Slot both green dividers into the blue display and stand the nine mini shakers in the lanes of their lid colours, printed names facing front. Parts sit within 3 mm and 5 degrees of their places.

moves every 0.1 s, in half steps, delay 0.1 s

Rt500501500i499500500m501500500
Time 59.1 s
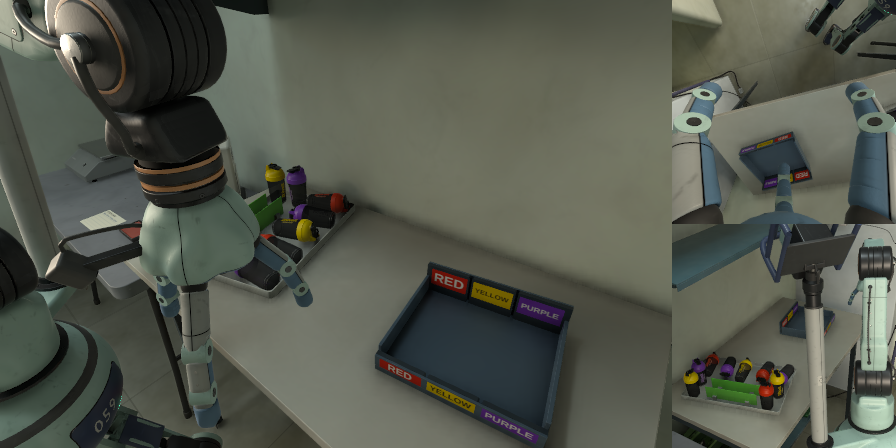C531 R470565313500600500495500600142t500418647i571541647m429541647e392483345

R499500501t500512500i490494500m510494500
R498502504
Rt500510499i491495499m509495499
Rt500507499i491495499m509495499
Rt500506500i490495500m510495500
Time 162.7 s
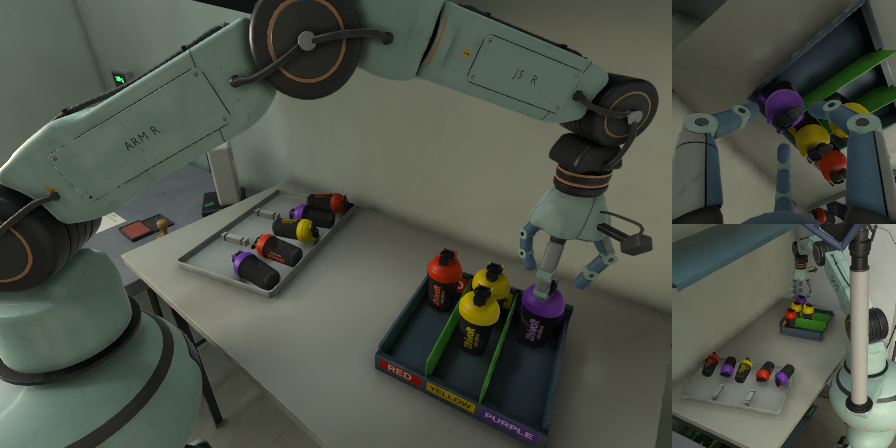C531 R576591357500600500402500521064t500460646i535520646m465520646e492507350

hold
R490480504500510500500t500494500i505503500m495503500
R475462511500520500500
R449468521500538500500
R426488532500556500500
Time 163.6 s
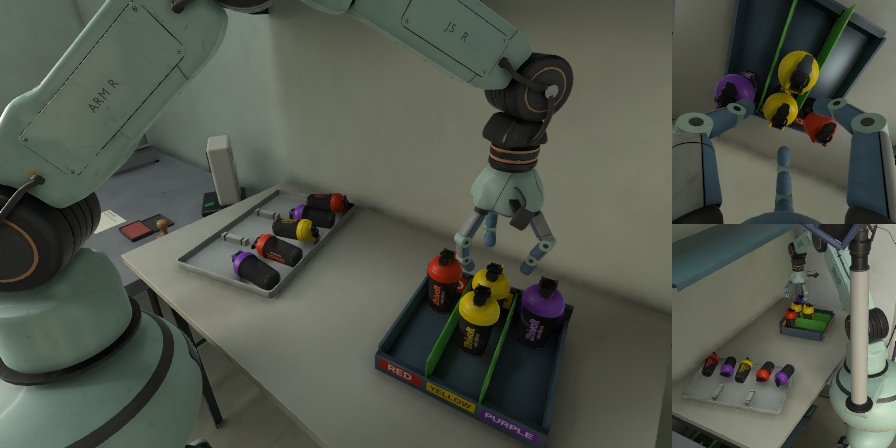C531 R554586367501600499431502572075t500454646i540523646m461523646e476486355

R381500550499594501500
R383500549499592501500
R384500548499590501500
R386500549499592501500
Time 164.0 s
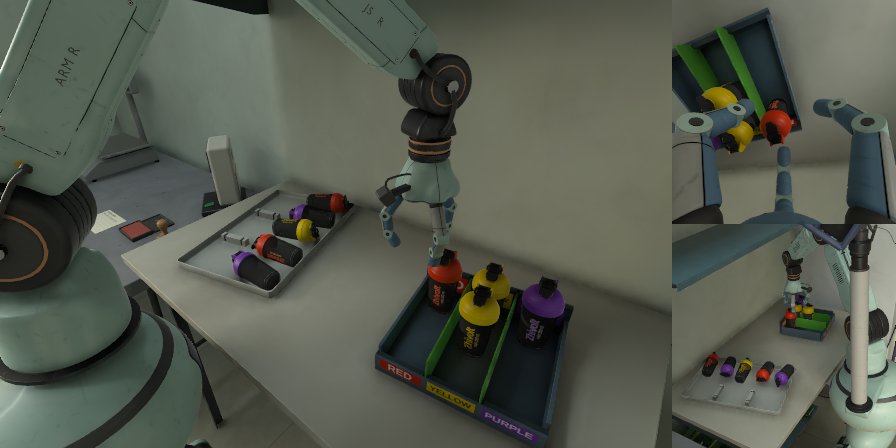C531 R529586377501600496493504600075t500454646i540523646m461523646e460473359

R386498549500592503500
R386500549498590504500
R383500549498592504500
R386500549500592503500
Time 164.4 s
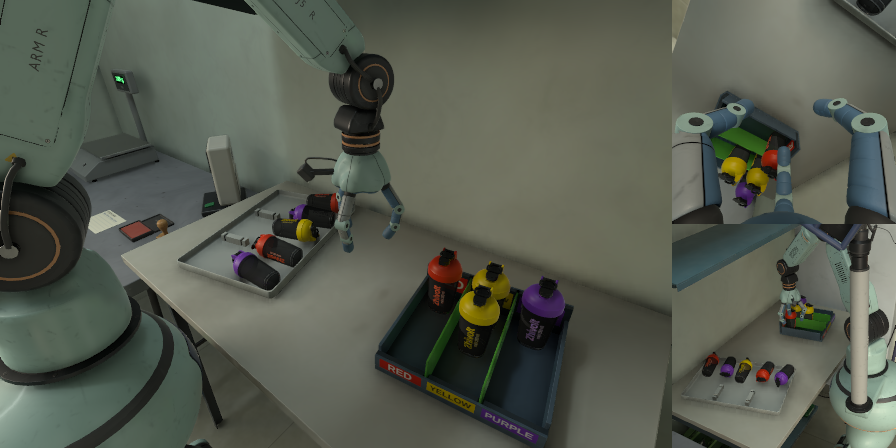C531 R503586388498600496557505582075t500454646i540523646m461523646e447466361

R386500549500590503500
R386500549501592504500
R387498548501592504500
R387500548501590504500
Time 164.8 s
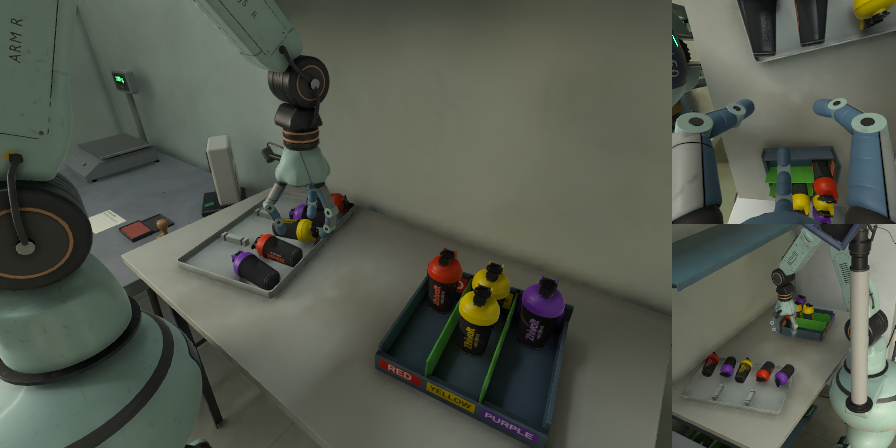C531 R478586398495600498596506527075t500454646i540523646m461523646e434461361

R391502547501586504500
R397506544503582506500
R413524538503568506500
R435546529503552503500
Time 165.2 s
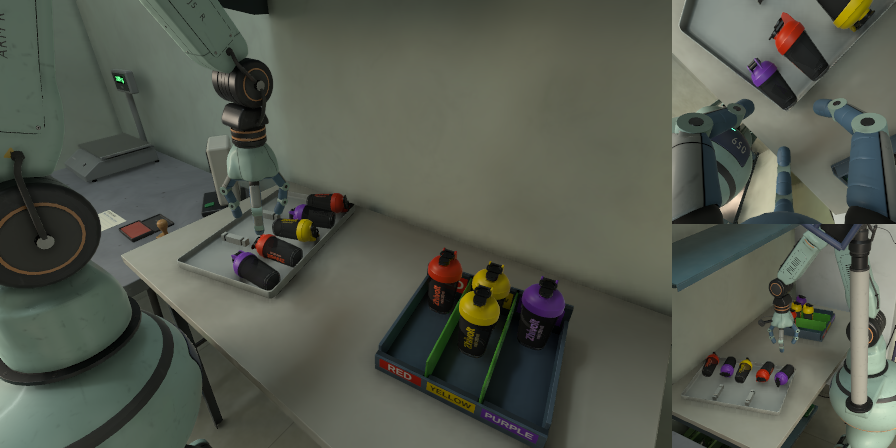C531 R454586408493600503593508463075t500454646i540523646m461523646e425459360

R461562519501534501500
R480570510501518501500
R493564504
R499550501
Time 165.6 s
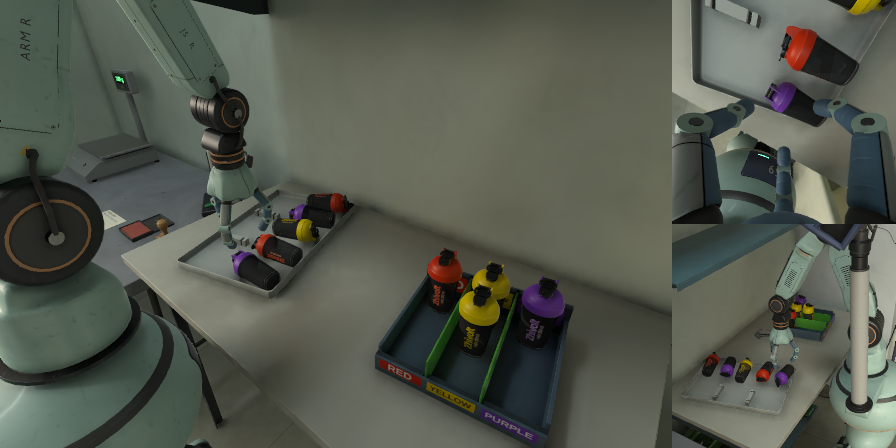C531 R444599412493600506579509439075t500454646i540523646m461523646e428462370

R500526500
R500508500500500500500
hold
hold
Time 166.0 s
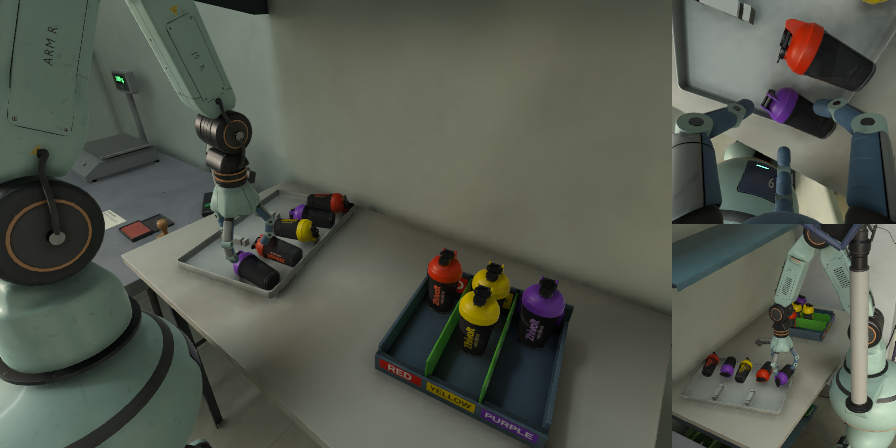C531 R444606412493600506578509438075t500454646i540523646m461523646e431465375

R500518506495500507500t500505500i496498500m504498500
R500538508491502514500
R498548507491502511500t500505500i496498500
R497546503497500505500t500505500i496498500m504498500
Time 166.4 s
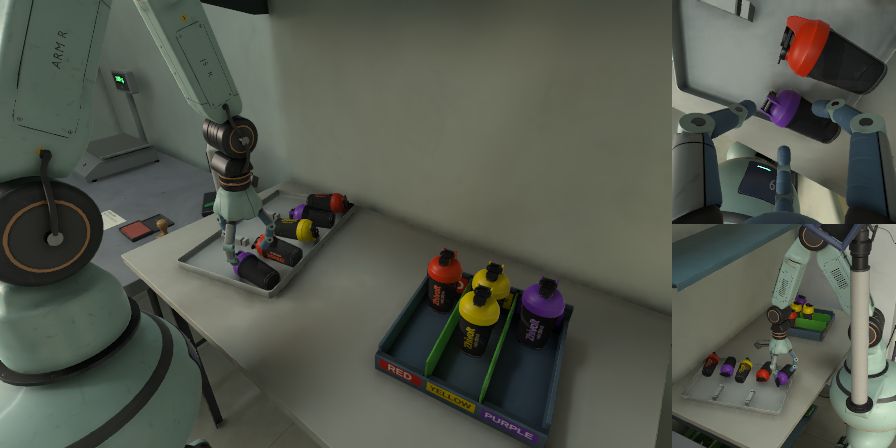C531 R444610413488599502577511438069t500457646i537522646m463521646e434468380

R494540500t500504500i496498500m504498500
R496532498500500500500t500504500i496498500
R497518500t500504500i496498500m504498500
Rt500499500i501500500
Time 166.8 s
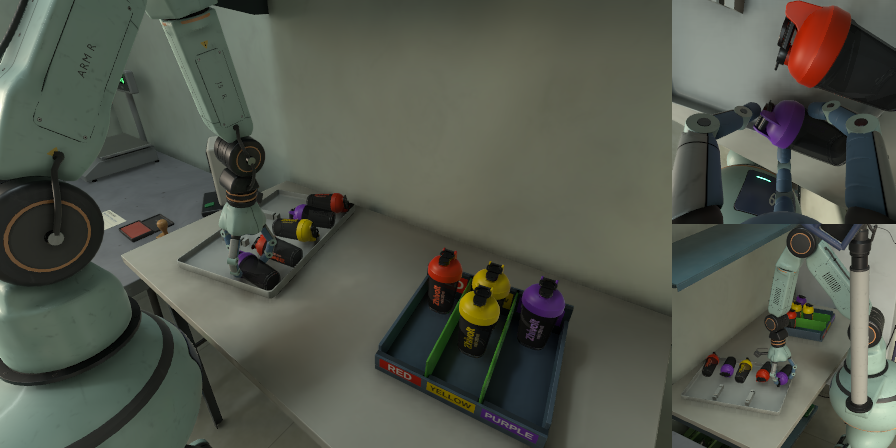C531 R443619414485599501577512437061t500462646i533519646m467519646e439475388

Rt500502500i497498500
Rt500506499i491495498m507496499
Rt500511497i486492496m512493496
Rt500511497i485492496m514492496
